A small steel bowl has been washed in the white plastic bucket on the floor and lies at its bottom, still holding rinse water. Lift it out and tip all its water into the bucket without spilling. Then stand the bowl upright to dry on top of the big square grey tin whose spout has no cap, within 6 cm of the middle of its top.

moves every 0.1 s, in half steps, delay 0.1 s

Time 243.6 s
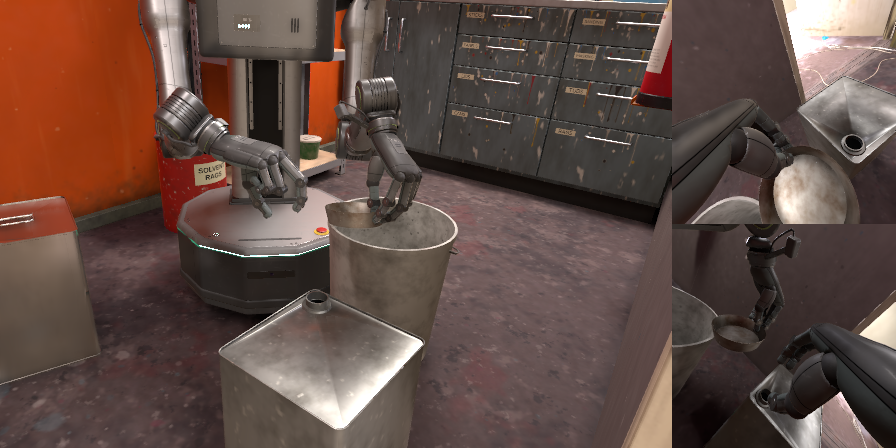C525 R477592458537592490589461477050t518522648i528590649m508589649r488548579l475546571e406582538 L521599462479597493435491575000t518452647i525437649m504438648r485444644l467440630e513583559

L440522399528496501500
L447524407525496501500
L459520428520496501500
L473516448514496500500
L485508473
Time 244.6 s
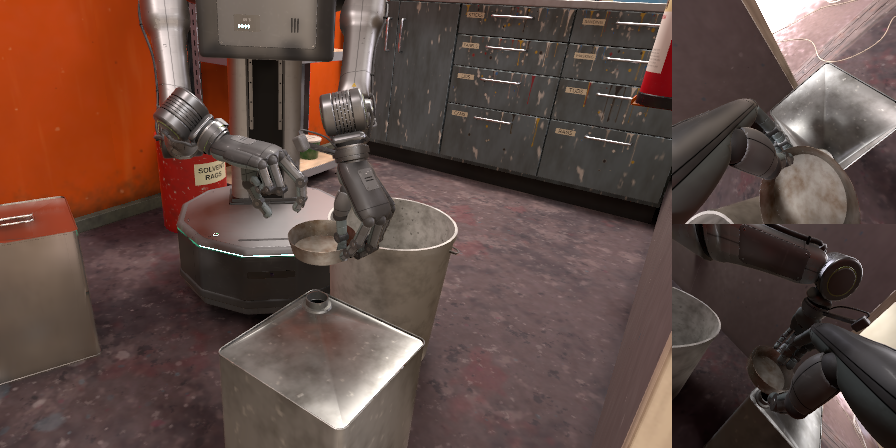C525 R477592458538592490589461477050t518522648i528590649m508589649r488548579l475546571e406582538 L508605441478596515432474569000t518452647i525437649m504438648r486444645l467440630e510565536

hold
hold
hold
hold
hold
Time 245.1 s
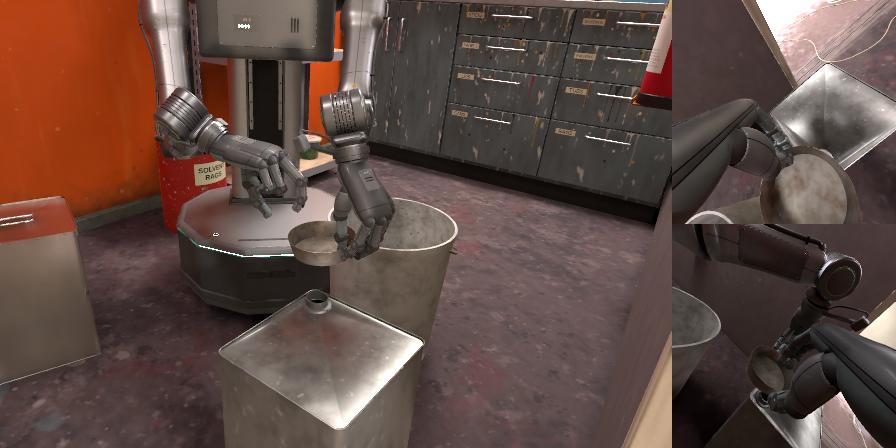C525 R477592458538592490589461477050t518522648i528590649m508589649r488548579l475546571e406582538 L508605441478597515432474569000t517452647i525437649m504438648r486444645l467440630e510565536

hold
hold
Lt507463481i498526487r499499500
hold
hold
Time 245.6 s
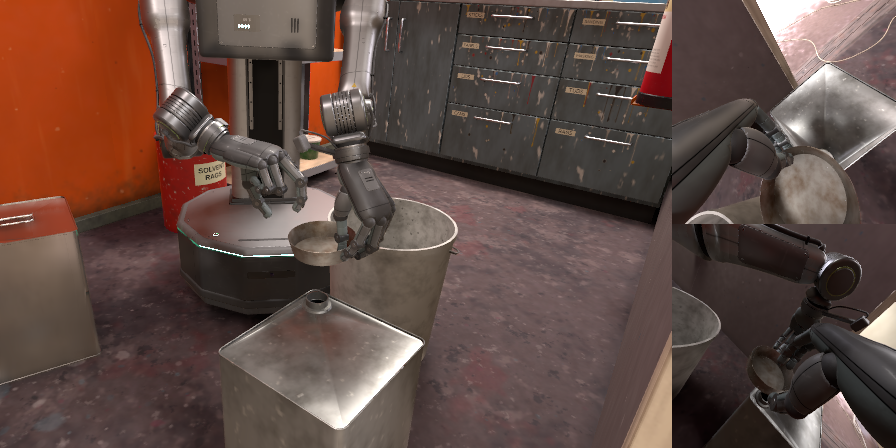C525 R477592458538592490589461477050t518522648i528590649m508589649r488548579l475546571e406582538 L508605441478597515432474569000t518452647i525437649m504438648r485443645l467440630e510565536

Lr501504498
hold
hold
hold
hold
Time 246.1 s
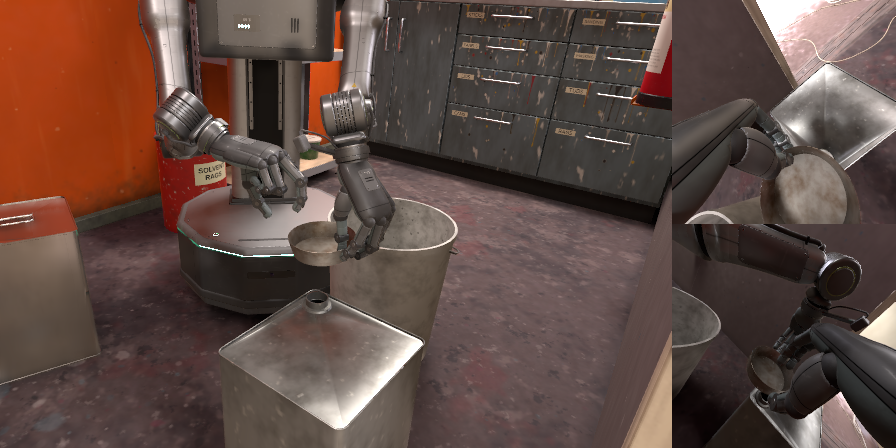C525 R477592458538592490589461477050t518522648i528590649m508589649r488548579l475546571e406582538 L508605441478597515432474569000t518452647i526437649m504438648r485445644l467440630e510565536

hold
hold
Li497527486r500501499
hold
hold
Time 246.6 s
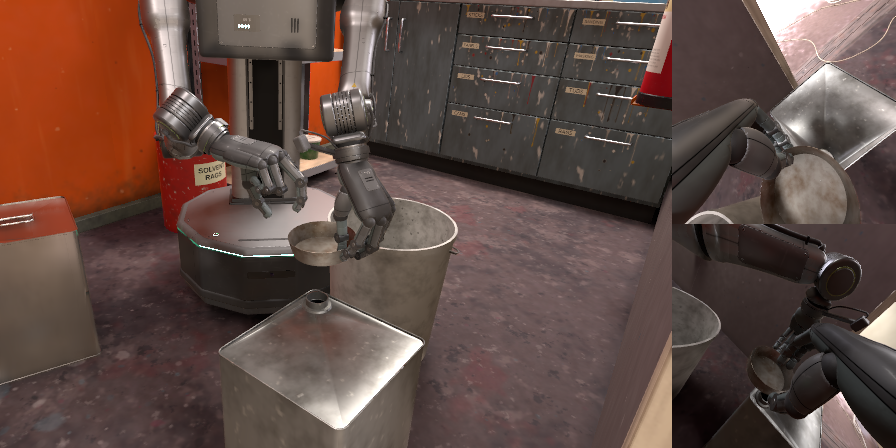C525 R477592458538592490589461477050t518522648i528590649m508589649r488548579l475546571e406582538 L508605441478597515432474569000t518452647i525437649m504438648r485445644l467440630e510565536

hold
hold
hold
hold
hold
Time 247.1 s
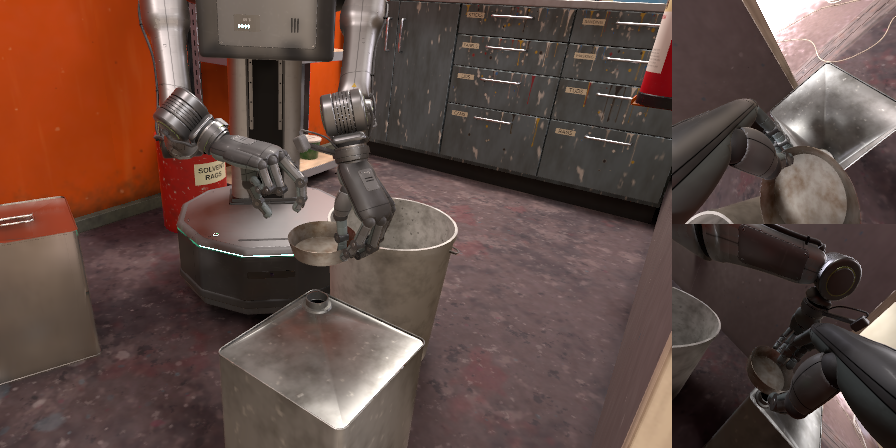C525 R477592458538592490589461477050t518522648i528590649m508589649r488548579l475546571e406582538 L508605441478597515432474569000t518452647i525437649m504438648r485445644l467440630e510565536

hold
hold
hold
hold
R500502500t500501500i500499500m500499500
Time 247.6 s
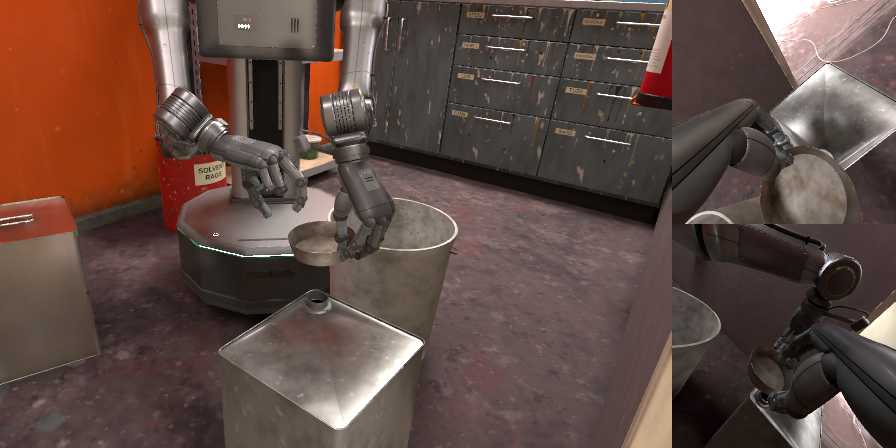C525 R477592458538592490589461477050t518522648i528590649m508589649r488548579l475546571e406582538 L508605441478597515432474569000t518452647i525437649m504438648r485445644l467440630e510565536

R503508500501500499500t500505500i500496500m500495500
R504518499503500497500i500495500
R507528496t500505500i500495500m500495500
R510536496503500497500t500504500i500495500m500495500
R513540496504500496500t500504500i500495500m500495500
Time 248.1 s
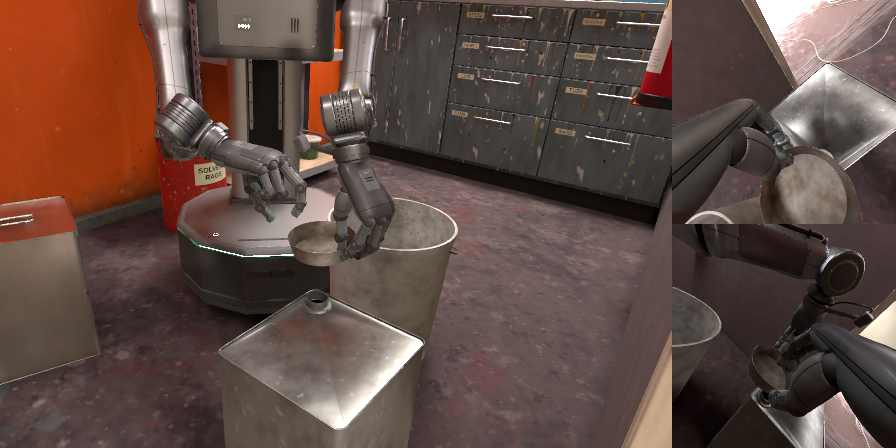C525 R478595457538592491589461476039t518527648i528584649m507584649r488548579l475546571e406582538 L508605441478597515432474569000t518452647i525437649m504438648r485445644l467440630e510565536

R513540496t500504500i500495500m500495500
R513538496t500504500i500495500m500495500
R511530497t500505500i500495500m500495500 Lt506463481r501500500
R511524500t500505500i500495500m500495500
R508516500t500505500i500495500m500495500
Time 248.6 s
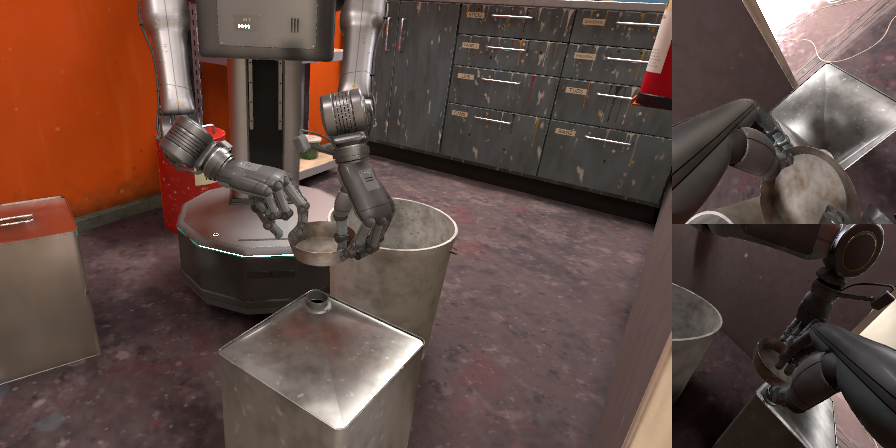C525 R481604456540591493588460476024t518533648i528576649m507576649r488548579l475546571e407582539 L508605441478597515432474569000t517452647i525437649m504438648r486444644l467440630e510565536

R506512500t500505500i500495500m500495500
Rt500505500i500495500m500495500
Rt499505500i500495500m500495500
Rt499505500i500495500m500495500
Rt500505500i500495500m500495500
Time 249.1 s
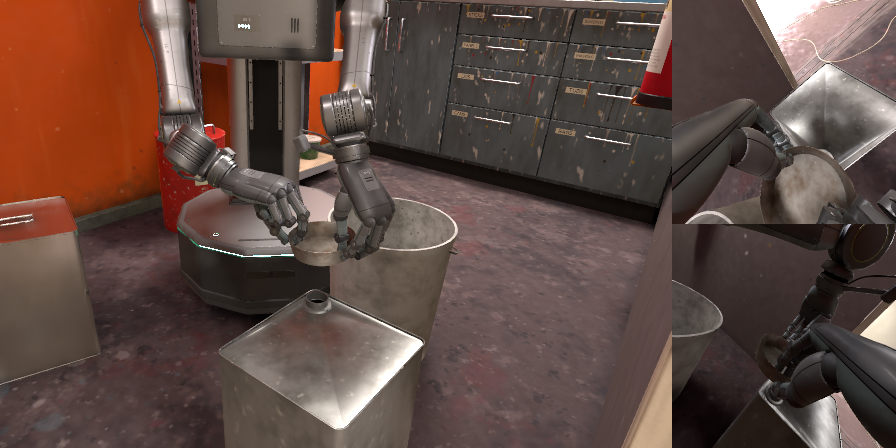C525 R482606456540591493588460476009t518541648i528568649m507568649r488548579l475546571e408582539 L508605441478597515432474569000t517452647i525437649m504438648r486444644l467440630e510565536

Rt500505500i500494500m500499500
Rt500505500i500499500
Rt500505500
Rt501507498i498494498m500495498r500500499
Rt502521491i496485495m499487494r500500497l500501497
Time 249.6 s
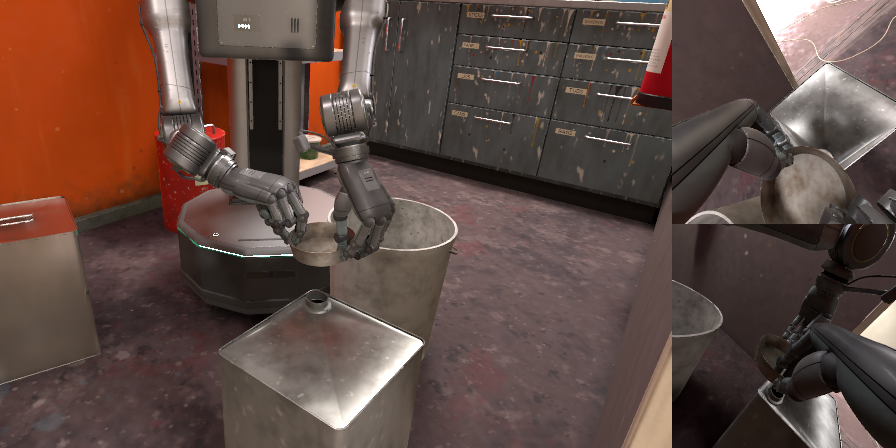C525 R482606456540591493588460476001t518547649i529566650m508567650r488548579l475546571e408582539 L508605441478597515432474569000t517452647i525437649m504438648r486444644l467440630e510565536

Rt504534483i495478491m498481490r500500496l501500497
Rt505537480i495477490m498481489l501501497 Lr499500500
Ri494479490r500500496l501501497
Rt505538480i493481491l501501497 Lm501512494r500503498
Ri497478490r500500497l500500497
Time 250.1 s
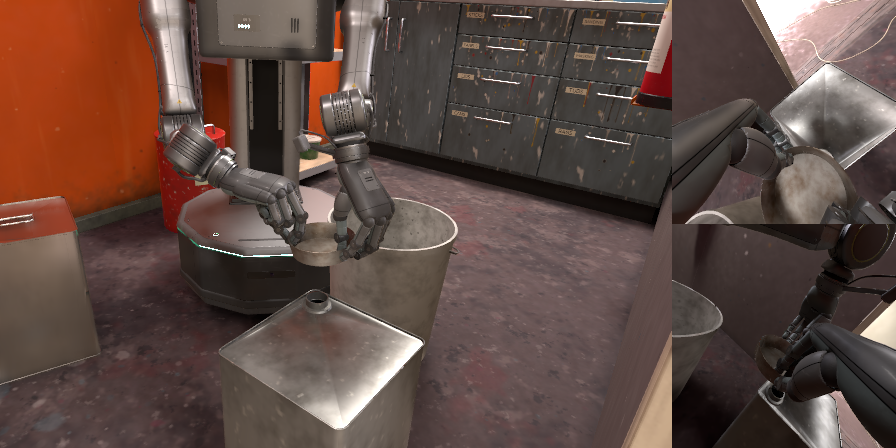C525 R482606456540591493588460476000t517549647i524564650m508564649r488548574l475548566e408582539 L508605441478597514432474569000t517452647i525437649m504439648r485444644l467440630e510565536

Ri499478489r500501497l500500497
Lt506463481m502513493r501501500
Ri493480490r500501497l500501497
hold
Rm497483490r500501497
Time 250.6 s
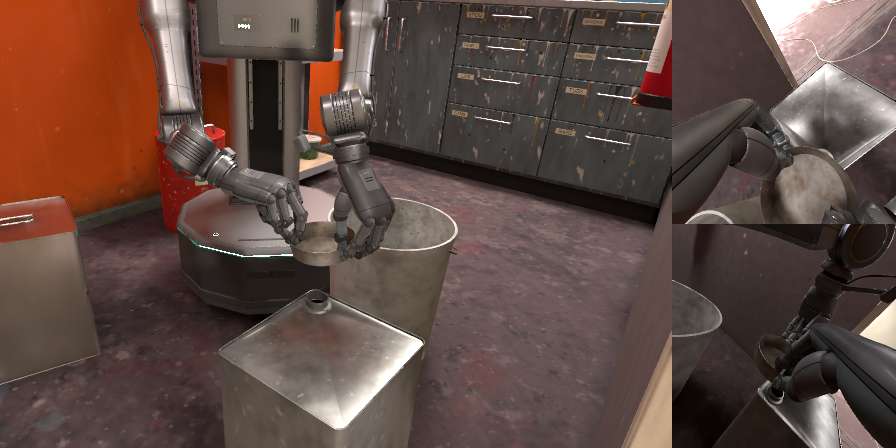C525 R482606456540591493588460475000t519549647i530563649m509563649r489549569l474548562e408582539 L508605441478596515432474569000t517452647i525438649m503439648r486445644l467440630e510565536

Rl500501499
hold
Rm500482490r499502499
hold
hold
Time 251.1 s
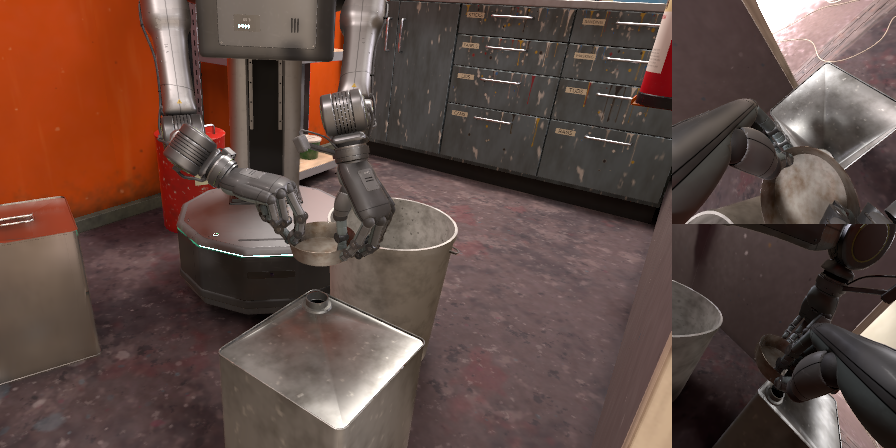C525 R482606456540591493588460476000t518549647i530563649m508563649r488550567l474549561e408582539 L508605441478596515432474569000t517452647i525438649m503439648r486445644l467440630e510565536

hold
hold
hold
hold
hold
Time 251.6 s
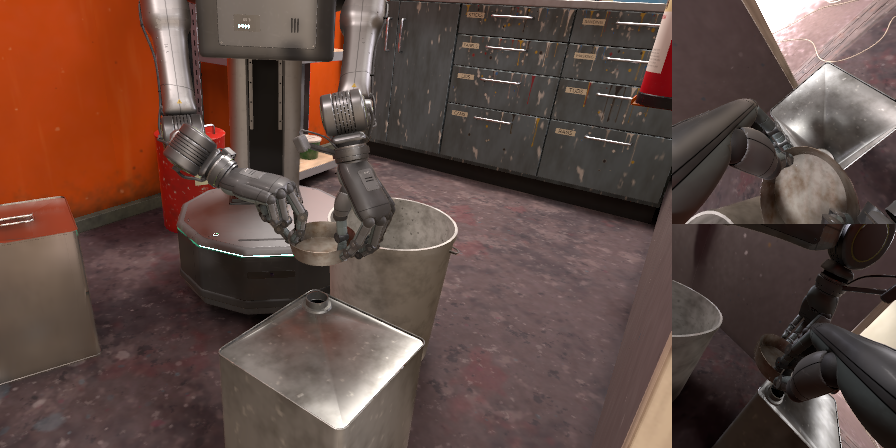C525 R482606456540591493588460475000t519549647i530563650m511563648r488551567l474549561e408582539 L508605441478596515432474569000t517452647i525438649m503439648r486445644l467440630e510565536

hold
hold
hold
hold
hold
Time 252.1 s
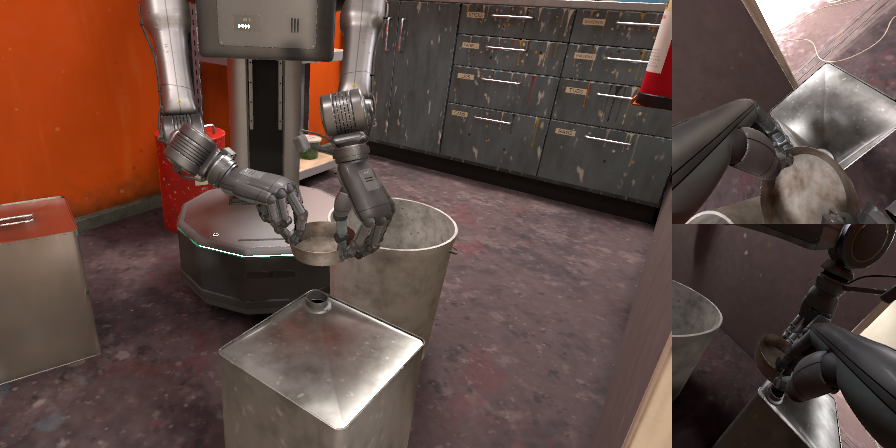C525 R482606456540591493588460475000t519549647i530563650m511563648r488551567l474549561e408582539 L508605441478596515432474569000t517452647i525438649m503439648r486445644l467440630e510565536

hold
Lm503513493r499500500
hold
hold
hold
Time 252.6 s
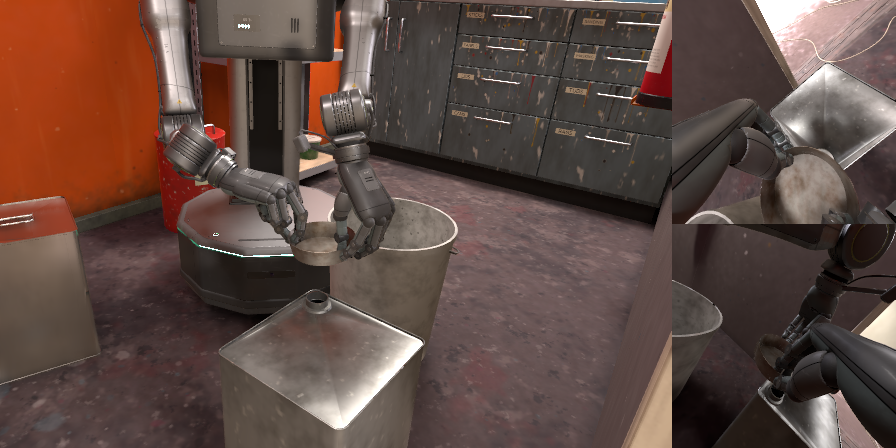C525 R482606456540591493588460475000t519549647i530563650m511563648r488551567l474549561e408582539 L508605441478596515432474569000t517452647i525438649m504439648r485445644l467440630e510565536

Lm502512494
hold
hold
Lt502480492i498514494m500506497
Lt499500500i499500500m499500500
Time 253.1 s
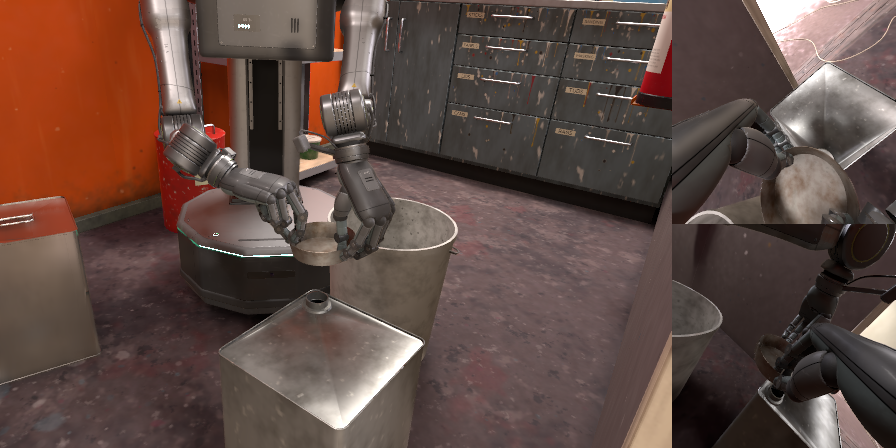C525 R482606456540591493588460475000t519549647i530563650m511563648r488551567l474549561e408582539 L508605441478596515432474569000t517452647i525438649m505439649r485445644l467440630e510565536

Lt500501500i500499500r500499500l500499500
Rt505536481m495482490 Lm500499500
Lt501499499i501499499r500498500l500498500
Lt501499500i501499500m500498500r500498500l500498500
Lt501503499i500495500m500495500r500494500l500495500
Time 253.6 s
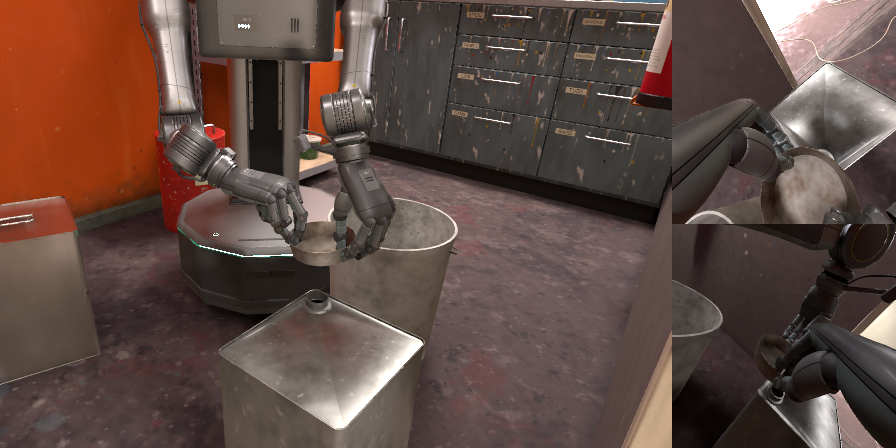C525 R482606456540591493588460475000t519549647i530563649m508564649r488551567l474549561e408582539 L508605441478596515432474569002t517456648i525436649m504437649r485443644l467439630e511565536

Lt501508500i500492500m500490500r500491500l500489500
Lt500511500i500489500m500488500r500486501l500486500
Lt500511501i500489500m500488500r500483501l500489500
Lt500511500i500489500m500489500r500489500l500487500
Lt500511500i500489500m501489500r500485500l500487500
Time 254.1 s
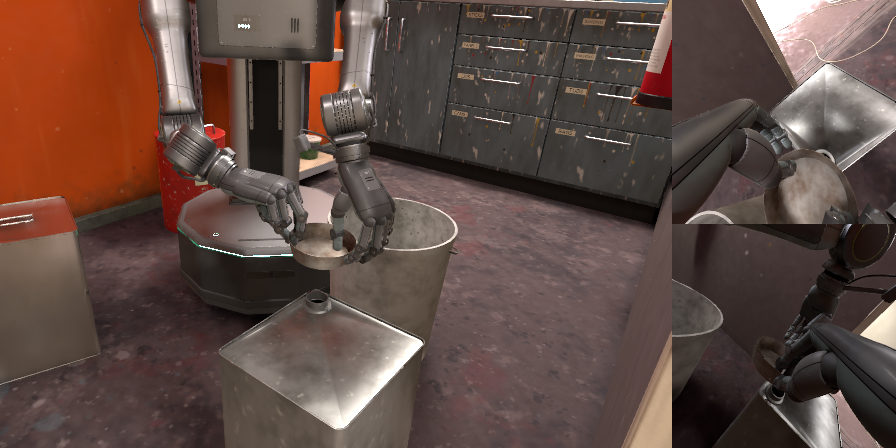C525 R482606456540591493588460476000t519549647i530563649m508564649r488551567l474549561e408582539 L508605441478596515432474569027t518467648i525422649m504422649r485425644l467423630e511565536

Lt500511500i500489500m501489500r500487500l500486500
Lt500511500i500489500m500489500r500486501l501488500
Li500492500m500492500r500490500l501491500
Lr500494500
hold
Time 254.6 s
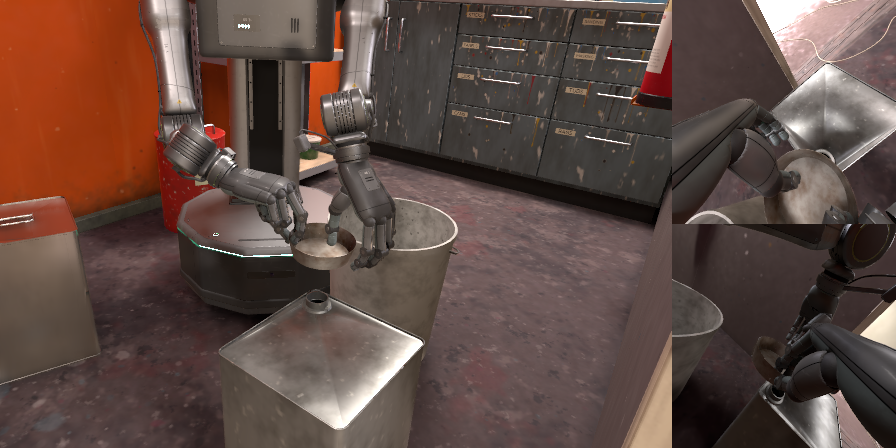C525 R482606456540591493588460476000t519549647i530563649m508564649r488551567l474549561e408582539 L508605441478596515432474569059t517483648i525406649m505406649r485406645l467404630e511565536

hold
L500496500
L500492500
L503486500
L504478499
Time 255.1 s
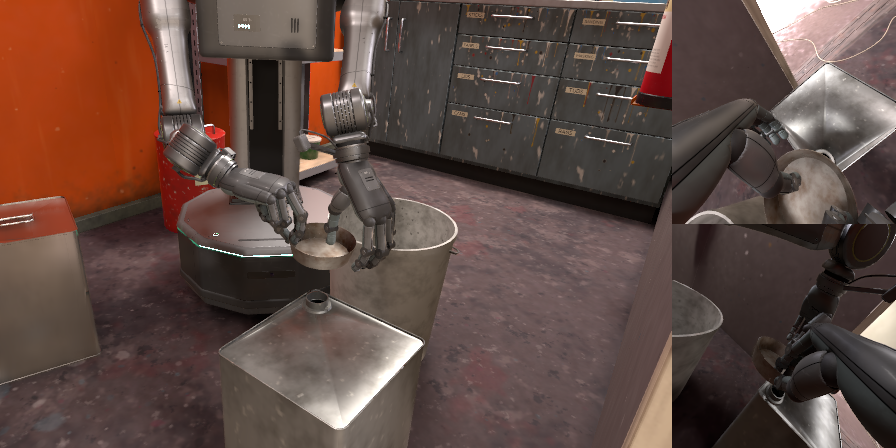C525 R482606456540591493588460476000t519549647i530563649m508564649r488551567l474549561e408582539 L508605441478596515432474569060t517483648i525406649m505405649r485405645l468403630e511565535

L508470500
L510464502500502500500
R500498500500502500500 L518460510500504500500
R500498497500504500500 L525456520500506500500
R503498492500506500500 L536458538501510499500
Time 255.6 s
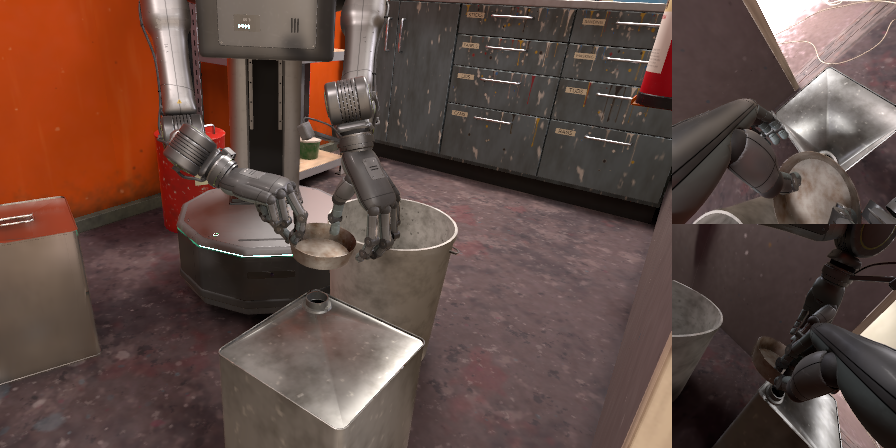C525 R482606456540592493588460475000t519549647i530563649m508564649r488551567l474549561e408582539 L511598441478597515433474570060t518483648i525406649m505405649r485405645l468403630e513564535

R505498485500510500500 L545464554501512499500
R508500476500516500500 L550474571501516499500
R509502466499522501500 L553484585501520499500
R512502461499526501500 L554496598501522499500
R514502454497530500500 L551506606503524497500
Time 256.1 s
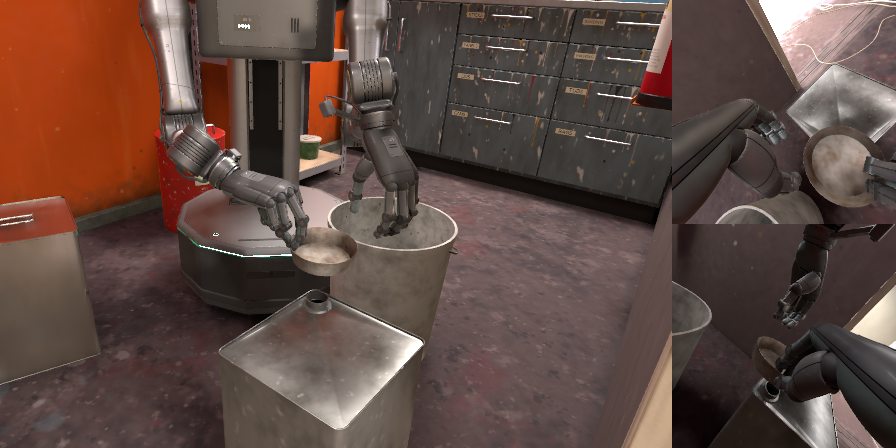C525 R483607451538592489585461466000t519549647i530563649m508564649r488551567l474549561e410581539 L521592455481597517441475577060t518483648i525406649m505405649r485405644l468403630e521573544

R515502452496532501500 L548516612503524497500
R514504451496534501500 L544524616503524497500
R514504451497532503500 L541532619501524499500
R514504451497532503500 L538538621501526499500
R514506454497530503500 L535540621501526499500
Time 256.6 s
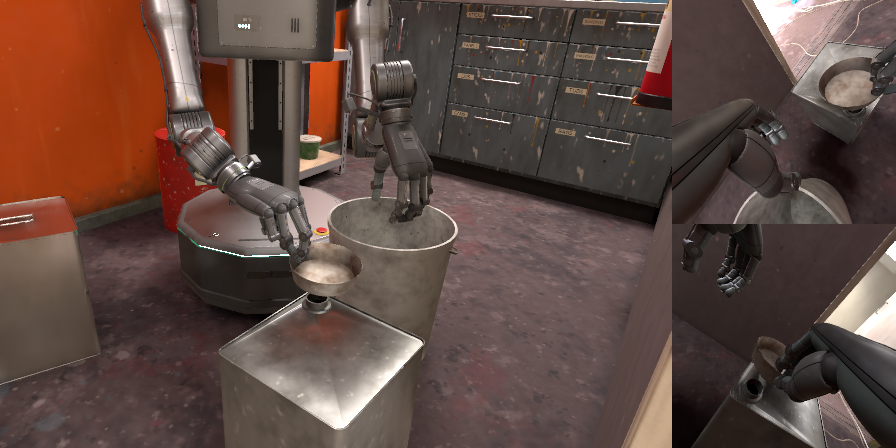C525 R486608440533592480576461448000t519549647i530563649m508564649r488551567l474549561e415579537 L531597479486597520455476586060t518483648i525406649m505405649r485405644l468403630e528585565

R511510459497526500500 L534542620503524497500
R509514463497522500500m497480488 L529548615503522497500
R509516469497518500500 L524556610501518499500
R508518473497514500500 L517566602501516499500
R505522479499512501500 L512574594501512499500
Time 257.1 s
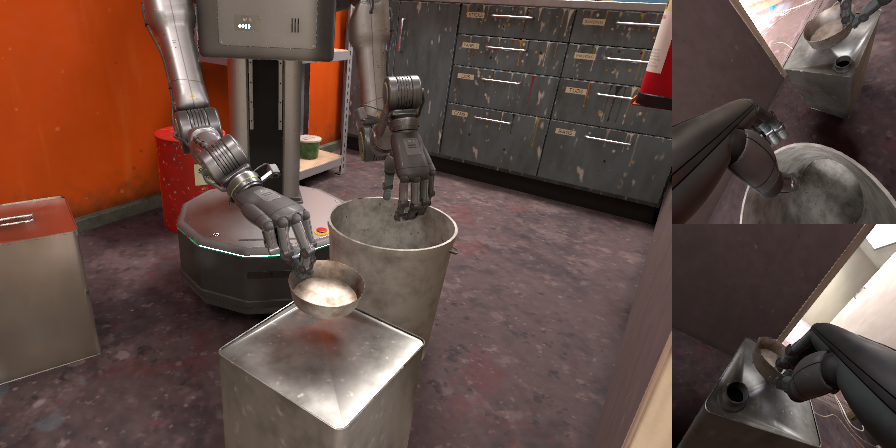C525 R489611431529592474566461436000t519549647i530563649m509564649r488551567l474549561e419576535 L538607503492597522469476592060t518483648i525406649m505405649r485405645l468403630e533593590

R502524482499510501500 L505584581
R503524483499508501500 L500596566
R503524483497506500500 L494604552500502500500
R503524483497506500500 L495610538
R503524483497508500500 L495612524
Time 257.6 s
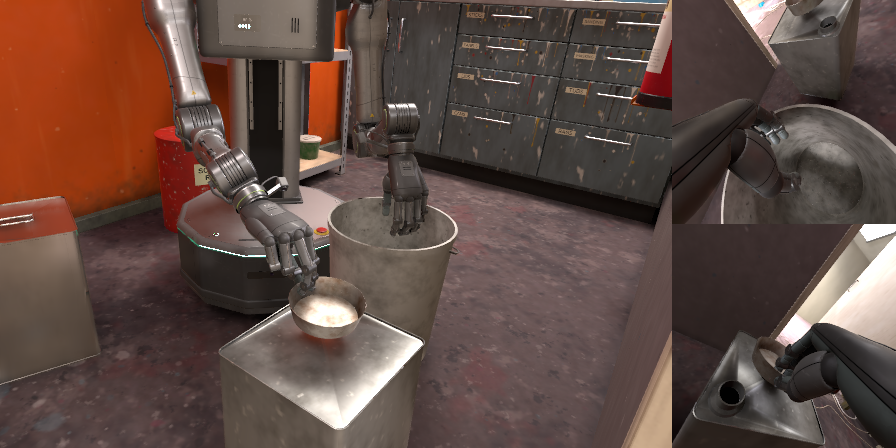C525 R490617426526592472562462432000t519549647i530563649m509564649r488551567l474549561e420574532 L539627518493597523474476593060t518483648i525406649m505405649r485405644l468403630e527596611

R503522483 L495614513
R505520485500506500500 L497616506
R503516489500506500500 L497614500
R502512493 L497610497
R502506496 L499606496
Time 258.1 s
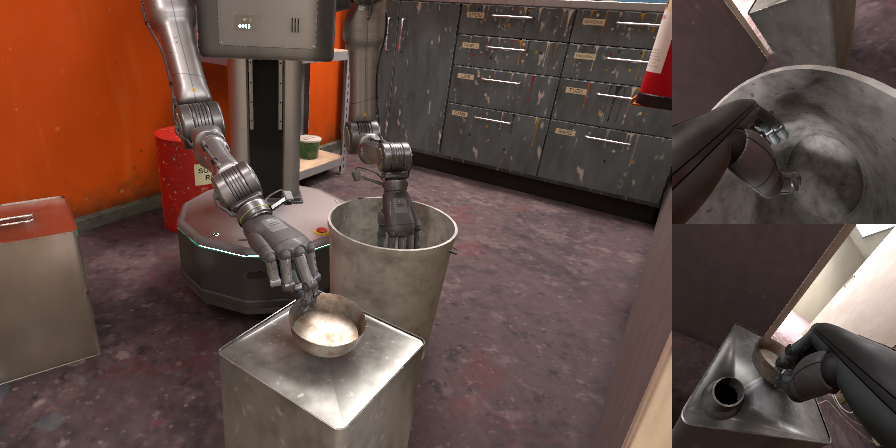C525 R491622423525592471559462429000t519549647i530563649m509564649r488551567l474549561e421572529 L538652521493597524474475593060t518483648i525406649m505405649r485405644l468403630e522596616

R500502497 L499600496
L499596496
L497590497
Rt506535482 L499582499
L499570499
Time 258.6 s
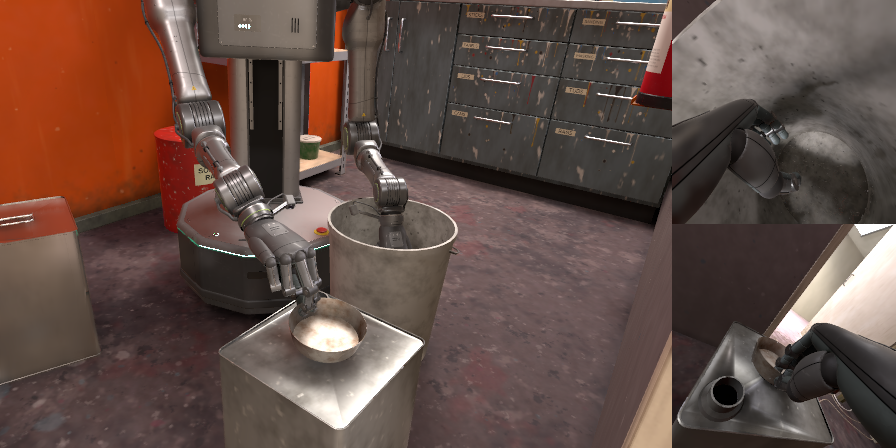C525 R491623422524592470559462429000t519549647i530563649m509564649r488551567l474549561e421571529 L538674520493597524474475593060t518483648i525406649m505405649r485405644l468403630e522596613

L499558499
L499544499
L499530499
L499516499
L500506500
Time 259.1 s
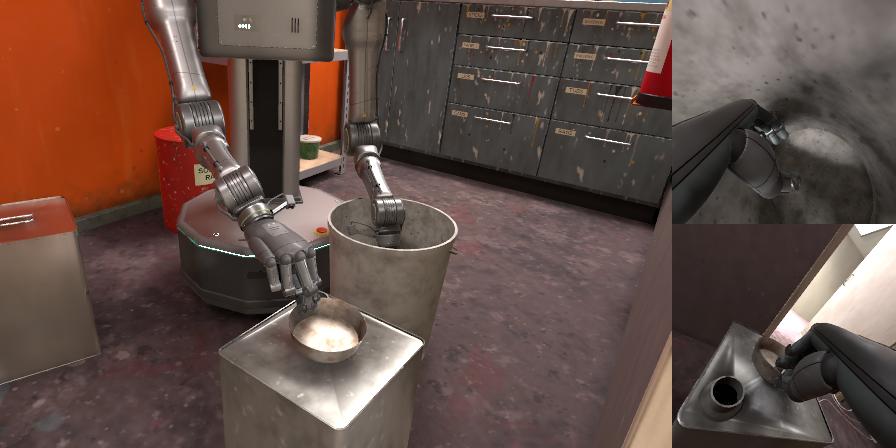C525 R491623422524592470559462429000t519549647i530563649m509564649r488551567l474549561e421571529 L538685520493597524474476593060t518483648i525406649m505405649r485405644l468403630e522596610

hold
hold
L500498500
hold
Rt507535482m497479487
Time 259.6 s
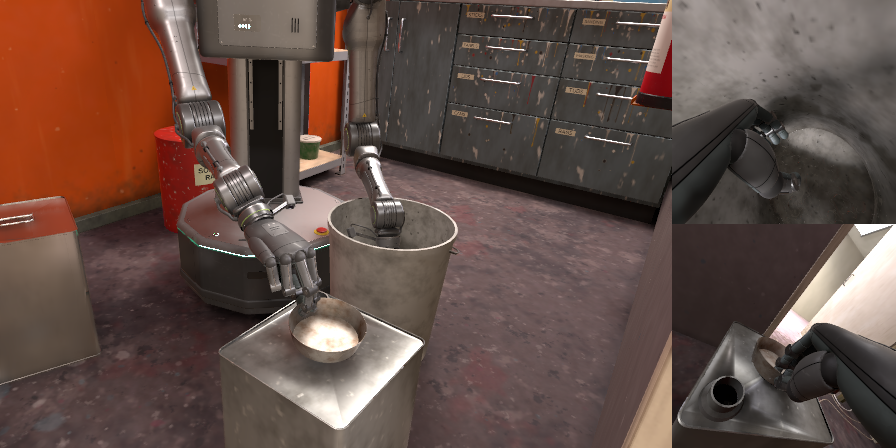C525 R491623422524592470559462429000t519549647i530563649m509564649r488551567l474549561e421571529 L538686520493597523474476593060t518483648i525406649m505405649r485405644l468403630e522596610

R499494501
hold
hold
hold
hold
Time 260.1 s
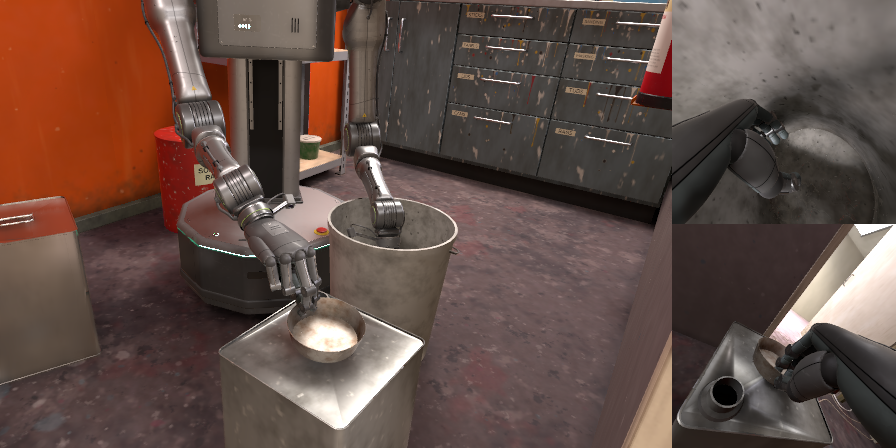C525 R491623422524592470559462429000t518549647i530563649m507564649r488551567l474549561e421571529 L538686519493597523474476593060t518483648i525406649m505405649r485405644l468403630e522596610

hold
hold
hold
hold
hold
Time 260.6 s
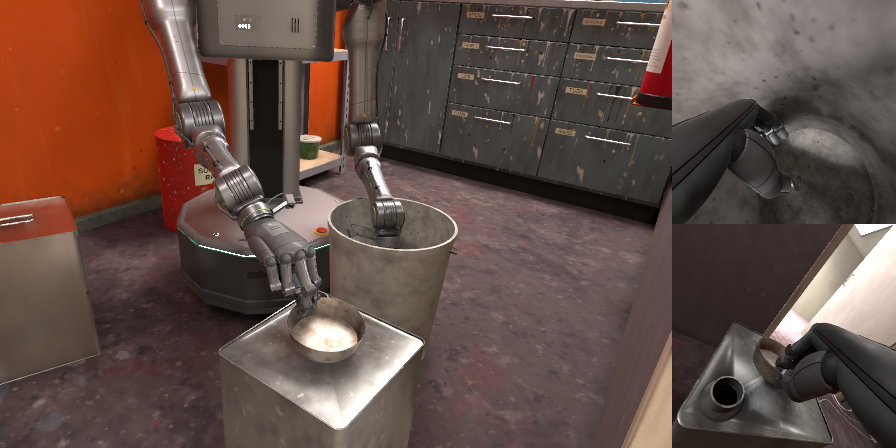C525 R491623422524592470559462429000t518549647i530563649m507564649r488551567l474549561e421571529 L538686519493597523474476593060t518483648i525406649m505405649r485405644l468403630e522596610

hold
hold
hold
hold
hold
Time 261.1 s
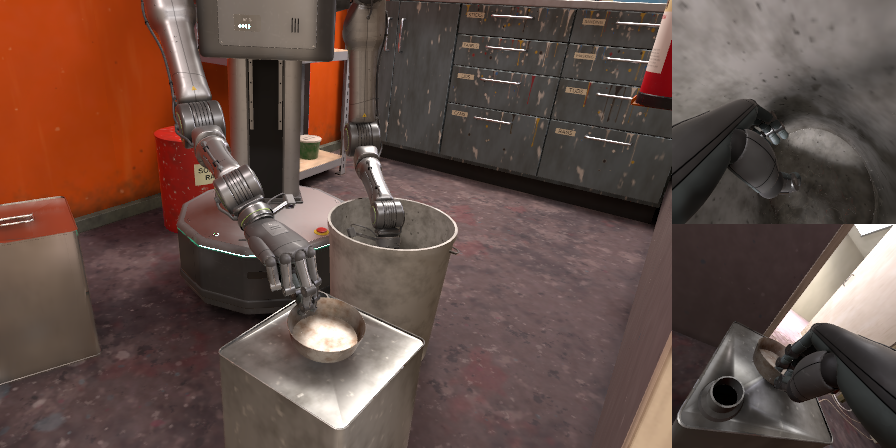C525 R491623422524592470559462429000t518549647i530563649m507564649r488551567l474549561e421571529 L538686519493597523474476593060t518483648i525406649m505405649r485405644l468403630e522596610

Ri493479490m499480488
hold
hold
hold
hold
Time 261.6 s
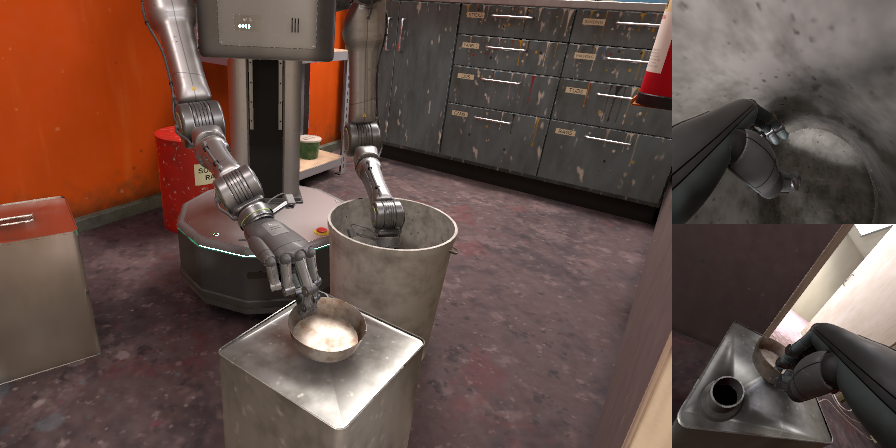C525 R491623422524592470559462429000t519549647i530563649m508564649r488551567l474549561e421571529 L538686519493597523474476593060t518483648i525406649m505405649r485405644l468403630e522596610

hold
Rt506534483m498479487
hold
hold
hold
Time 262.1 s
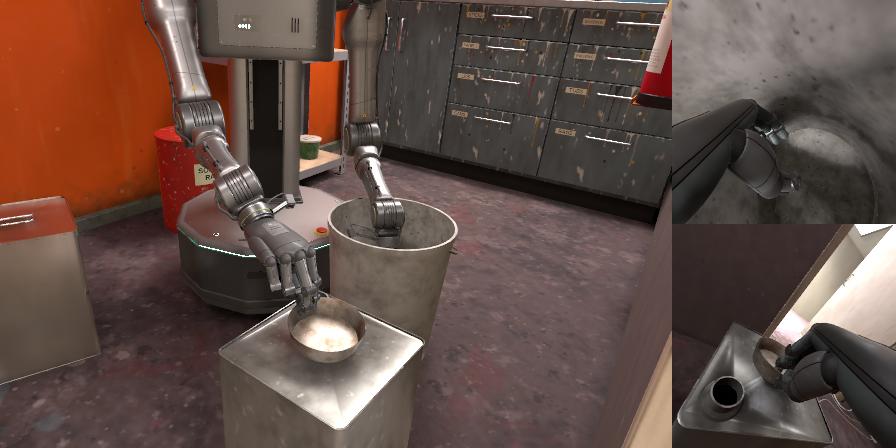C525 R491623422524592470559462429000t518549647i530563649m507564649r488551567l474549561e421571529 L538686519493597523474476593060t518483648i525406649m505405649r485405644l468403630e522596610

hold
hold
hold
hold
hold
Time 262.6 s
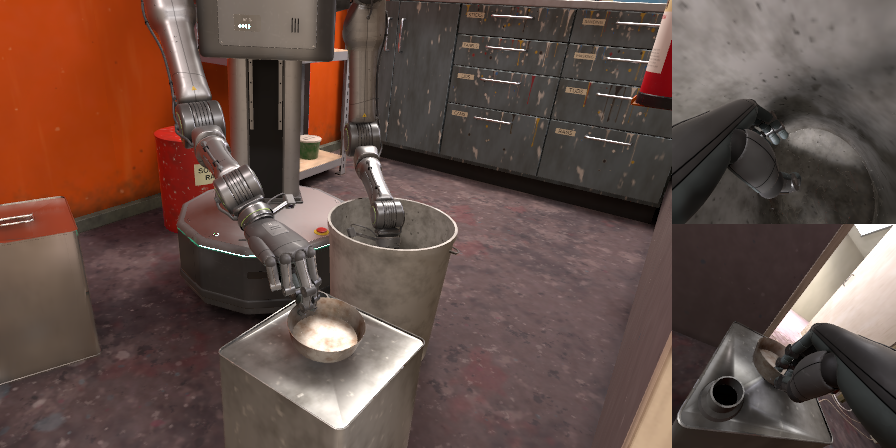C525 R491623422524592470559462429000t518549647i530563649m506564649r488551567l474549561e421571529 L538686519493597523474476593060t518483648i525406649m505405649r485405644l468403630e522596610

hold
hold
hold
hold
Ri493478489
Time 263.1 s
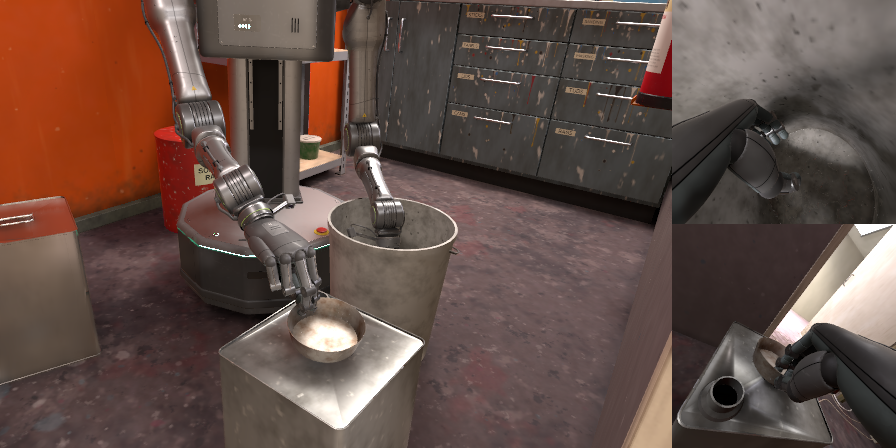C525 R491623422524592470559462429000t518549647i530563649m506564649r488551567l474549561e421571529 L538686519493597523474476593060t518483648i525406649m505405649r485405644l468403630e522596610

hold
hold
hold
hold
hold
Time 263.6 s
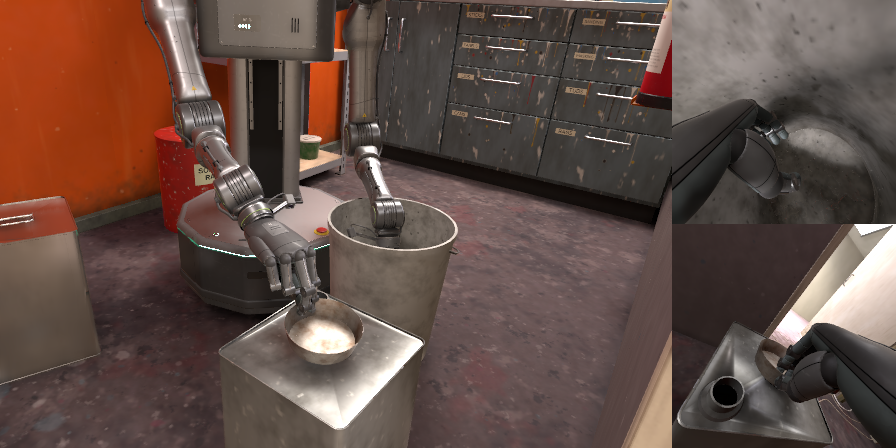C525 R491623422524592470559462429000t517549647i527564650m506563649r488551567l474549561e421571529 L538686519493597523474476593060t518483648i525406649m505405649r485405644l468403630e522596610

hold
hold
hold
hold
hold
